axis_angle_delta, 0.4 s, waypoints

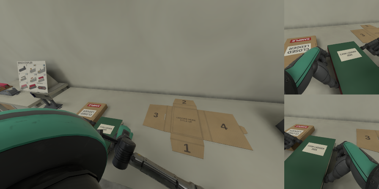R 221 363 44, -25 56 -79, 92 39 -1, 65, tips 6 -8 123, 11 100 125, 6 44 75, -10 40 66, -22 39 60. L 155 504 48, 28 -54 -79, -89 -46 0, 64, tips 6 7 123, 11 -100 125, 6 -44 75, -10 -41 66, -21 -39 60. Base. Camera 132 57 495, 59 56 -59, 64 -77 -9

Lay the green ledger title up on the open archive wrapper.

right position: -0.7 1.1 0.3; rotation: 0.96 -0.25 -0.15 0.6; gripper: 6.3; thumb: 1.4 0.1 0.2; index: 0.5 0.1 0.0; middle: 0.0 0.0 0.0; ring: 0.0 0.0 0.0; little: 0.0 0.0 0.0
left position: 0.7 -1.3 0.1; rotation: -0.81 -0.45 -0.39 0.6; gripper: 6.5; thumb: 1.7 0.0 0.2; index: 0.7 -0.3 0.0; middle: 0.0 0.0 0.0; ring: 0.0 0.0 0.0; little: 0.1 0.0 -0.1
base: 0.0 0.0 0.0
